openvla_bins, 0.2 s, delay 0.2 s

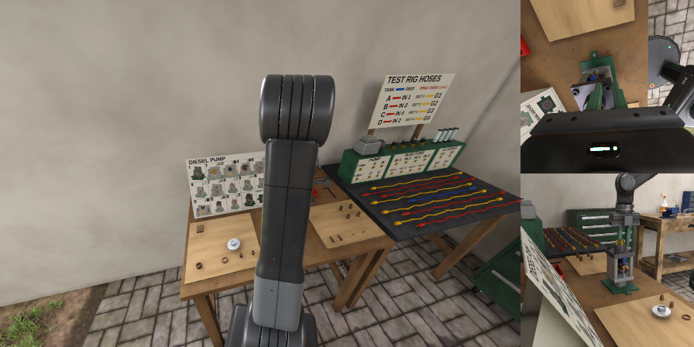R 161 154 743, 0 84 55, 13 54 -83, 19. Base. Camera 700, 0 -84 -55

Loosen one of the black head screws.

128 128 128 128 199 175 44 128 128 128
